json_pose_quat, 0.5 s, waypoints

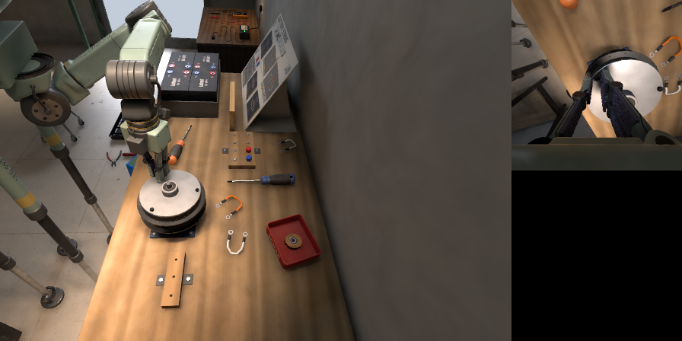R 532 -268 118, 0 0 -100, 88 -48 0, 14. Camera 649 -766 636, 18 66 -73, 98 -19 7
{"arm": {"position": [0.532, -0.268, 0.118], "rotation": [0.001, 0.859, 0.512, 0.001], "gripper": 0.014}}

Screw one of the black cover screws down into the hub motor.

{"arm": {"position": [0.529, -0.263, 0.118], "rotation": [0.002, 0.999, 0.055, 0.000], "gripper": 0.007}}
